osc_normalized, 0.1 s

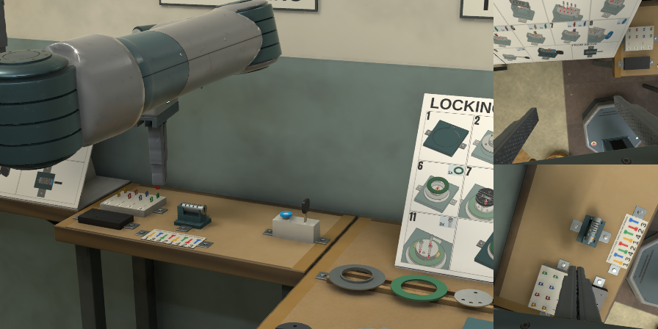R 708 -64 80, 0 0 -100, -99 -12 0, 1. L 613 272 306, 0 0 -100, 0 -100 0, 128. Camera -635 -754 590, 89 34 -31, 35 -94 -2

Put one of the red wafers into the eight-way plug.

[-0.005, -0.059, -0.002, 0.007, 0.002, 0.289, 0.99, 0.000, 0.000, 0.000, 0.000, 0.000, 0.000, -1.00]
